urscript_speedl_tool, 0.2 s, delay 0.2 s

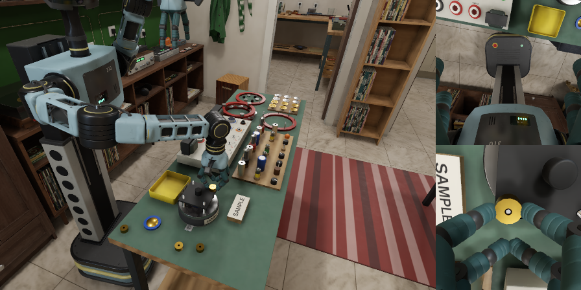R 4 578 633, 0 100 0, -97 0 25, 19, tips 19 -17 131, 19 18 131, -19 7 127, -19 -5 127. L -129 170 852, 0 100 0, -19 0 -98, 112, tips 19 66 131, 19 -66 131, -19 -66 131, -19 66 131. Base. Camera 680, 2 56 83, 100 -3 0

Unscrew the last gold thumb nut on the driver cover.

speedl(in_tool([0.002, 0.020, -0.001, 0.01, 0.01, -0.99]), a=5) # right
rq_move(207) # right
set_thumb([0.000, -0.042, 0.011]) # right
set_index([0.000, 0.058, 0.018]) # right
set_middle([0.000, 0.024, 0.008]) # right
set_ring([0.000, -0.022, 0.008]) # right
speedl(in_tool([0.000, 0.000, 0.000, 0.00, 0.00, 0.00]), a=5) # left
rq_move(0) # left
set_thumb([0.000, 0.000, 0.000]) # left
set_index([0.000, 0.000, 0.000]) # left
set_middle([0.000, 0.000, 0.000]) # left
set_ring([0.000, 0.000, 0.000]) # left
set_base([0.000, 0.000, 0.00])
